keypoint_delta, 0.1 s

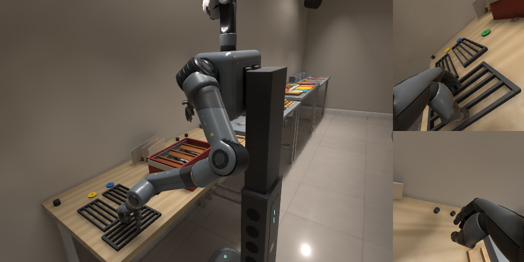R -77 455 1547, 0 100 0, -36 0 93, 16, tips 17 31 123, 25 64 125, 6 63 124, -13 40 66. L -299 638 717, -2 100 1, 81 2 -59, 49, tips 16 -14 124, 26 -79 125, 6 -79 123, -13 -41 58. Base. Camera 656, -2 33 94, 100 6 0

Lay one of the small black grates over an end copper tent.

R495512532502500505499500493t500500500i500501500m500500500r500500500 L498506500493500508517502491t504462490i499518497m500518496r500500499 B500500500
